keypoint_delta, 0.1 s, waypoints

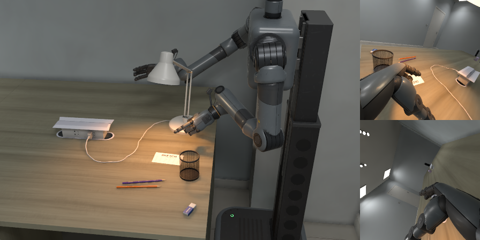R -167 780 1840, -27 -17 -95, -96 13 25, 96, tips 17 -13 122, 29 106 124, 6 107 125, -18 107 121. L 8 939 1587, -70 61 37, 45 -3 89, 70, tips 17 13 122, 29 -104 124, 6 -44 75, -13 -40 67. Camera 1039, -1 49 87, 100 1 0

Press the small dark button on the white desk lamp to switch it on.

R500500500 L498497492496500494501500502t501500500i500499499m500500500r500500500
